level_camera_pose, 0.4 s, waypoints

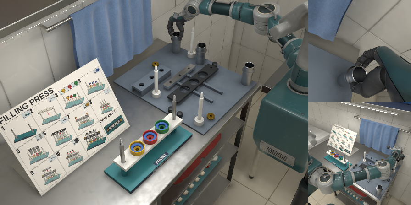R 94 933 1470, 1 100 0, -63 0 78, 37, tips 15 20 124, 24 72 125, 7 72 125, -9 41 57, -21 40 52. Base. Camera 1036, -1 68 73, 100 1 0
R523733618501600500437500578037t500500500i500500500m500500500r500500500l500500500 B500500500

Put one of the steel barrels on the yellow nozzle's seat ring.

R522726616501600500437500578022t501517496i499492498m500491498r499501499l500501499
